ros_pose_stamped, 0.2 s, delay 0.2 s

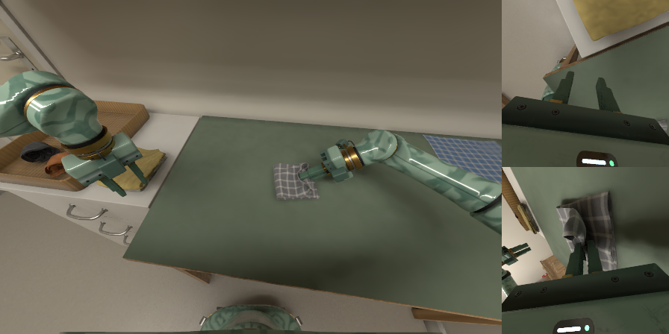R 507 -171 828, 1 77 -63, -2 -63 -77, 9. L 423 292 911, -1 -1 -100, 72 -69 0, 40. Base. Head 0 50. Camera 194 0 1253, 64 0 -77, 0 -100 0
right_pose: {position: {x: 0.5067, y: -0.1711, z: 0.8283}, orientation: {x: -0.904, y: 0.009, z: 0.000, w: 0.428}}
right_gripper: {position: 0.0091}
left_pose: {position: {x: 0.4232, y: 0.2922, z: 0.9106}, orientation: {x: 0.920, y: 0.391, z: -0.008, w: 0.001}}
left_gripper: {position: 0.0404}
base: {forward: 0.0000, left: 0.0000, turn_left: 0.000}
head: {pan: 0.000, tilt: 0.874}

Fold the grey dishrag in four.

right_pose: {position: {x: 0.5062, y: -0.1695, z: 0.8316}, orientation: {x: -0.903, y: 0.008, z: -0.003, w: 0.429}}
right_gripper: {position: 0.0112}
left_pose: {position: {x: 0.4234, y: 0.2925, z: 0.9104}, orientation: {x: 0.920, y: 0.391, z: -0.008, w: 0.001}}
base: {forward: 0.0000, left: -0.0001, turn_left: 0.000}
